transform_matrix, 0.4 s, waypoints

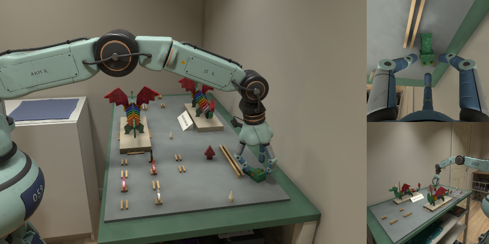R 737 -18 59, 20 2 -98, 98 -8 19, 51, tips 0 -33 147, 29 17 147, -29 17 147. Base. Camera 425 -735 514, 11 91 -39, 99 -11 1
matrix: 0.075 0.978 0.196 0.737 0.997 -0.079 0.016 -0.018 0.031 0.195 -0.980 0.059; gripper: 0.051; thumb: 0.000 -0.033 0.147; index: 0.029 0.017 0.147; middle: -0.029 0.017 0.147
base: 0.000 0.000 0.000

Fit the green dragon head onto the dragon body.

matrix: 0.075 0.978 0.196 0.740 0.997 -0.079 0.016 -0.017 0.032 0.194 -0.980 0.033; index: 0.029 0.017 0.146
